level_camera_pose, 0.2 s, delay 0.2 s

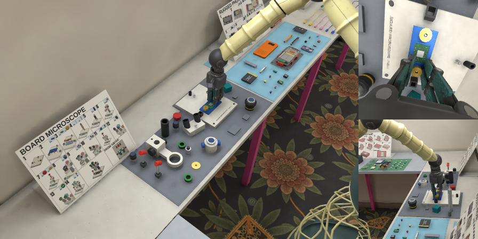R 172 1148 1227, 0 100 -1, -73 1 68, 25. Camera 1204, 0 73 68, 100 0 0
R543787557500600499427501568025

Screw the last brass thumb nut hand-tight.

R542787560500600500512500599015
